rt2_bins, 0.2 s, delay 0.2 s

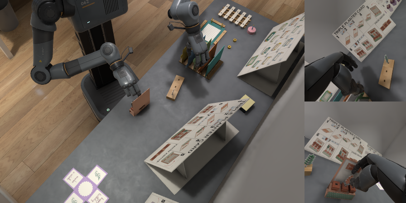R 506 -47 111, 46 9 -88, 88 -12 45, 3, tips 18 34 123, 25 65 125, 6 44 75, -13 41 67. L 518 256 171, 0 1 -100, -100 2 0, 53, tips 17 -12 123, 27 -82 125, 6 -82 125, -16 -81 121. Camera 1075 -305 1195, -40 24 -88, 52 85 0

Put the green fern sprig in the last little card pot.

0 125 159 129 130 131 146 235 128 128 128 128 128 128 128 128 128 128 128 128 128 128 128 128 128 128 113 128 128 128 128 128 128 128 128 128 128 128 128
